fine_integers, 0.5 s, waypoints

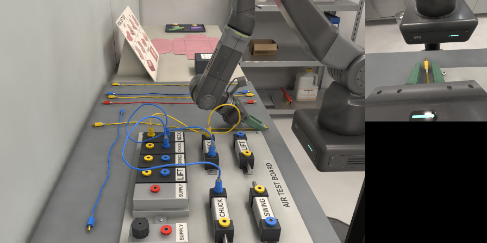R 307 -37 16, -82 -4 -57, -5 100 0, 24. Base. Camera 571 898 524, -2 -88 -47, -100 2 0
30689,-3668,1586,595,-21793,298,2446,0,0,0

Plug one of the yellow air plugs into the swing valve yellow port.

30744,-3647,1659,546,-21941,363,46,-22,7,2
